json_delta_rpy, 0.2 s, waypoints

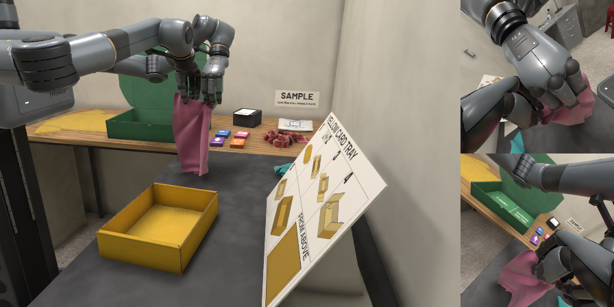R 506 144 254, 0 0 -100, 1 100 0, 0, tips 17 39 122, 24 56 124, 6 56 125, -13 52 121. L 585 146 254, 0 0 -100, -1 100 0, 0, tips 18 -40 122, 24 -54 125, 6 -53 123, -13 -50 121. Base. Camera 803 -809 444, -15 92 -35, 99 16 1

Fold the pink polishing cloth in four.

{"right": {"position": {"x": 1.4, "y": -6.1, "z": 19.8}, "rotation": {"roll": 0.0, "pitch": 0.0, "yaw": -1.0}, "thumb": {"thumb_x": 1.2, "thumb_y": 7.1, "thumb_z": -2.2}, "index": {"index_x": 0.1, "index_y": -4.1, "index_z": -1.2}, "middle": {"middle_x": 0.0, "middle_y": -2.9, "middle_z": -1.2}, "ring": {"ring_x": -0.4, "ring_y": 0.4, "ring_z": 0.1}}, "left": {"position": {"x": 1.1, "y": -7.5, "z": 20.8}, "rotation": {"roll": 0.0, "pitch": 0.0, "yaw": -1.0}, "thumb": {"thumb_x": 0.9, "thumb_y": -6.9, "thumb_z": -2.2}, "index": {"index_x": -1.0, "index_y": 7.5, "index_z": -2.8}, "middle": {"middle_x": 0.0, "middle_y": 0.4, "middle_z": -0.2}, "ring": {"ring_x": -0.1, "ring_y": -0.6, "ring_z": 0.0}}}
